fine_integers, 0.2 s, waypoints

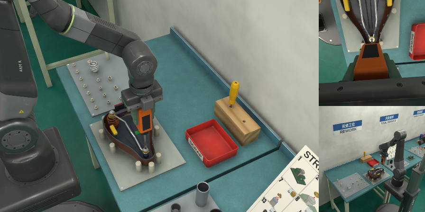R 412 -84 231, 0 2 -100, 100 -1 0, 42. Base. Camera 145 -737 1002, 31 63 -72, 89 -45 -1
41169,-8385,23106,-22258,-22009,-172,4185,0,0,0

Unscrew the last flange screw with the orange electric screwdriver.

41237,-8402,23264,-22253,-22026,-193,3176,-14,-22,0
